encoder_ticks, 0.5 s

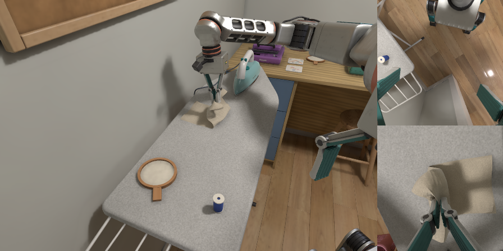R joints -53 74 63 99 -143 133 -97, 305 -687 963, -8 9 -99, 68 -73 -12, 4. L joints 113 2 -85 90 -107 118 -129, 414 -65 1155, 0 0 -100, 0 100 0, 144. Torso joints 312. Camera 660 4 1422, -26 -76 -60, -94 35 -4
1448,2886,2762,3173,426,3558,950,4,3336,2069,1085,3071,833,3386,579,144,312

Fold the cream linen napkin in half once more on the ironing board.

1468,2930,2693,3087,481,3506,944,7,3336,2068,1085,3070,834,3386,578,144,312
